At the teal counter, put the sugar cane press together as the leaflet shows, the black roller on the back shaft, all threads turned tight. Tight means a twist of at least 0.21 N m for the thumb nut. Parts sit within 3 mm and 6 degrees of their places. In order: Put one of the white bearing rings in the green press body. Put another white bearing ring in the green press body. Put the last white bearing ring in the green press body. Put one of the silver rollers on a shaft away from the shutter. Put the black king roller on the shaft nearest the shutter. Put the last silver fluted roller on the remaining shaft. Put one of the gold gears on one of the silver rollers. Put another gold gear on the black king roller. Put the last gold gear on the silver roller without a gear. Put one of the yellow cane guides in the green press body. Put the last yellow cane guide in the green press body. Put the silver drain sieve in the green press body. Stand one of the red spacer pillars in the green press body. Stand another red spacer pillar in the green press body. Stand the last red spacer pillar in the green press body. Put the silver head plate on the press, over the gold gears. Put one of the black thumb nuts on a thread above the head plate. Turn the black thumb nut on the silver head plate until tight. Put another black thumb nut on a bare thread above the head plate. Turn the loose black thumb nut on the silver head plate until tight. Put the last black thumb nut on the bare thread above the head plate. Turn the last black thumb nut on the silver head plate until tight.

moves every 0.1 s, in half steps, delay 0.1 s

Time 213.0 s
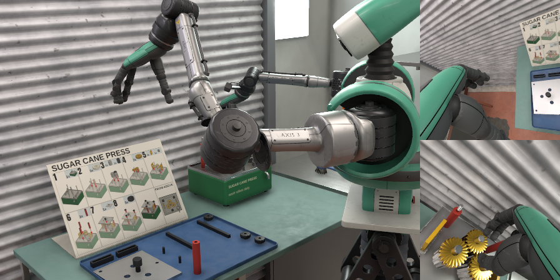C515 R512613723497600502431497572030t515524625i524569626m506569625r490541566l478539559e610569675 L460550542501600499595499468096t515512623i521394624m504394625r487393622l472396602e506559476

R477528382498460500500t500499500
R475528383498460498500
R477528384498462498500
R477528384498460498500e496498501
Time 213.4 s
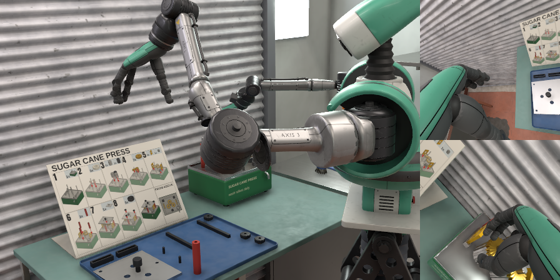C515 R508618700497600501414497551031t515524625i524569626m506569625r490541566l478539559e614570675 L460550542501600499595499468096t515512623i521394624m504394625r487393622l472396602e506559476

R478528386500460498500i500501500m501501500e490504500
R476524386500460500500e484510499
R477528384498462500500e477516498
R477526384498462500500e475512498
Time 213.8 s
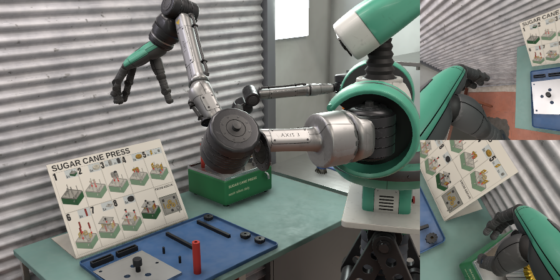C515 R503624673498600500402498522032t515524625i524570626m507570625r490541566l478539559e612571675 L460550542501600499595499467096t515512623i521394624m504394625r487393622l472396602e506558476

R477528384500462498500t500499500
R477526384500460500500
R478526386500460500500i500501500m500501500
R478526386500462500500
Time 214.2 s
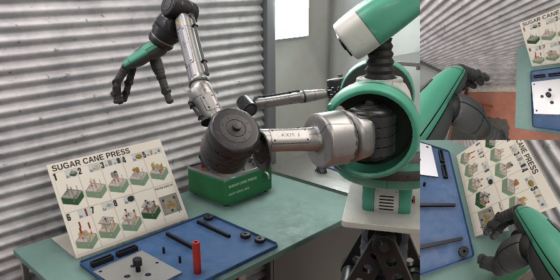C515 R498630650499600500400499495033t515523625i524570626m507570625r490541566l478539559e604575674 L460550542501600499595499467096t515512623i521394624m504394625r487393622l472396602e506559476

R478524386500462500500
R477526384500462500500
R478526386500462500500t500499500e440522480
R478526386500462500500e435520475
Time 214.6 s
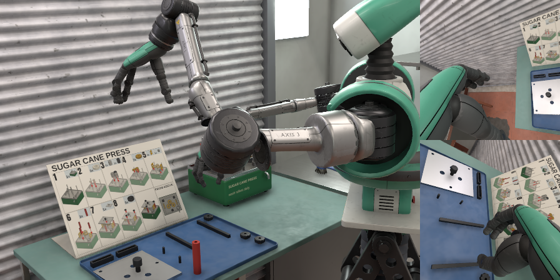C515 R494636627499600500405499468033t515523625i524571626m507571625r490541566l478539559e593581671 L460550542501600499595499468096t515512623i521394624m504394625r487393622l472396602e506559476

R478526386500462500500
R477526384500460500500
R478526386500462500500i500501500m500501500
R478524386500462500500
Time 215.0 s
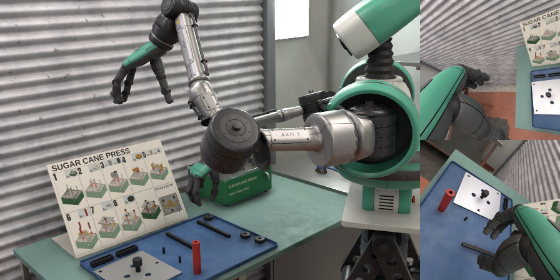C515 R489641603500600500417500444034t515522625i524571626m507571625r490541566l478539559e579586663 L460550542501600499595499468096t515512623i521394624m504394625r487393622l472396602e506558476

R478524386500462500500
R478524386500462500500e428516440
R479528396500464500500t500499500
R483536414500470500500
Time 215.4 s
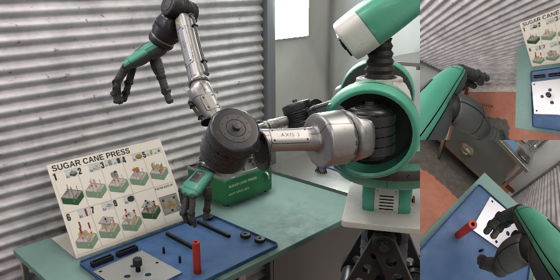C515 R485647581500600501435501424035t515522625i524572626m507572625r490541566l478539559e564590651 L460550542501600499595499468096t515512623i521394624m504394625r487393622l472396602e506559476

R490532443498482500500
R497518474498492502500
hold
hold
